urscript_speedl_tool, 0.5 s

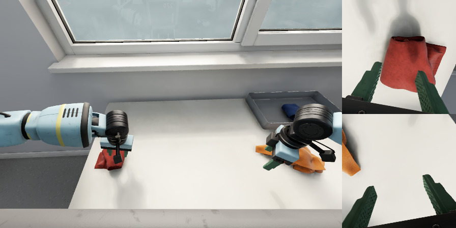R 356 476 216, 0 100 0, -49 0 -87, 70. L -228 551 268, -26 97 -1, -97 -26 -3, 52. Base. Head 0 48. Camera 1378, 0 74 67, 100 0 0

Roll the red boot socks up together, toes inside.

speedl(in_tool([0.000, 0.000, 0.000, 0.00, 0.00, 0.00]), a=5) # right
rq_move(92) # right
speedl(in_tool([0.001, -0.016, 0.054, 0.01, 0.00, 0.00]), a=5) # left
rq_move(135) # left
set_base([0.000, 0.000, 0.000])
set_head([0.00, 0.00])
